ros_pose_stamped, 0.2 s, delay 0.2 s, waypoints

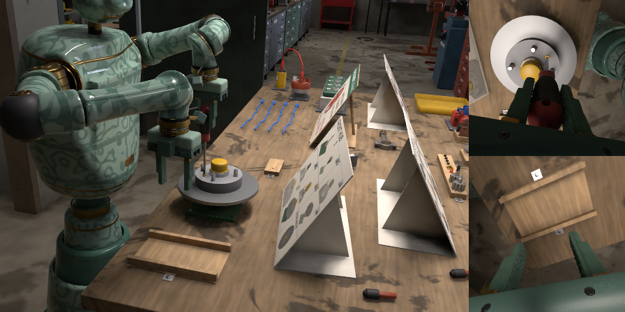R 428 -325 211, 1 0 -100, 99 -16 1, 56. L 419 -78 272, 0 4 -100, -99 14 1, 33. Base. Camera 780 -1226 684, -22 90 -39, 97 25 4
right_pose: {position: {x: 0.4281, y: -0.3251, z: 0.2107}, orientation: {x: 0.763, y: 0.647, z: 0.002, w: 0.005}}
right_gripper: {position: 0.0560}
left_pose: {position: {x: 0.4186, y: -0.0781, z: 0.2722}, orientation: {x: -0.657, y: 0.754, z: 0.014, w: 0.012}}
left_gripper: {position: 0.0329}
base: {forward: 0.0000, left: 0.0000, turn_left: 0.000}

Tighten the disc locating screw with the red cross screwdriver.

right_pose: {position: {x: 0.4281, y: -0.3248, z: 0.2107}, orientation: {x: 0.760, y: 0.650, z: 0.008, w: 0.003}}
right_gripper: {position: 0.0554}
left_pose: {position: {x: 0.4148, y: -0.0768, z: 0.2707}, orientation: {x: -0.268, y: 0.963, z: 0.008, w: 0.013}}
left_gripper: {position: 0.0234}
base: {forward: -0.0003, left: -0.0003, turn_left: 0.000}
